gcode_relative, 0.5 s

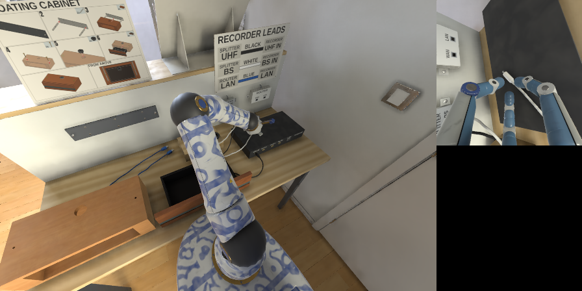R 468 -441 893, 36 -60 -71, -35 62 -70, 22, tips 0 -19 147, 16 9 147, -17 10 147. Base. Camera 6 108 1523, 55 -37 -75, -55 -83 0

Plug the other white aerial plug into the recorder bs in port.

G91 G1 X0.7 Y-0.9 Z-3.9 A-0.3 B0.2 C-0.7 S21.6
